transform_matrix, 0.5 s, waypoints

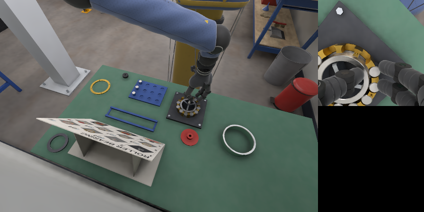R 541 -34 68, 0 1 -100, -44 90 1, 20, tips 0 -22 177, 15 20 178, -15 21 178. Base. Camera 1048 -172 707, -56 -6 -83, -11 99 0
matrix: -0.898 -0.441 0.004 0.541 -0.441 0.897 0.012 -0.034 -0.009 0.009 -1.000 0.068; gripper: 0.020; thumb: 0.000 -0.022 0.177; index: 0.015 0.020 0.178; middle: -0.015 0.021 0.178
base: 0.000 0.000 0.000

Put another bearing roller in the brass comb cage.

matrix: -0.908 -0.419 -0.001 0.537 -0.419 0.908 0.010 -0.086 -0.004 0.009 -1.000 0.097; thumb: 0.000 -0.021 0.177
base: 0.000 0.000 -0.001
